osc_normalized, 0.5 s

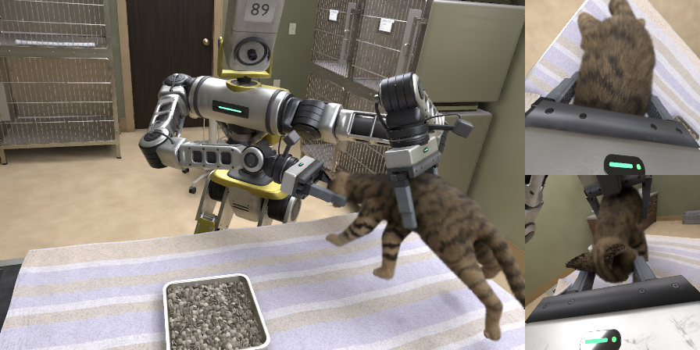R 321 402 160, 3 99 -10, 100 -3 0, 59. L 365 551 191, 12 40 -91, 96 -28 0, 102. Camera 1041 544 522, -82 -38 -43, -45 89 7

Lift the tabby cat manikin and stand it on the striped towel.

[-0.005, 0.013, -0.023, -0.001, -0.002, 0.014, 0.12, -0.017, 0.013, -0.027, 0.001, 0.004, 0.013, -0.66]
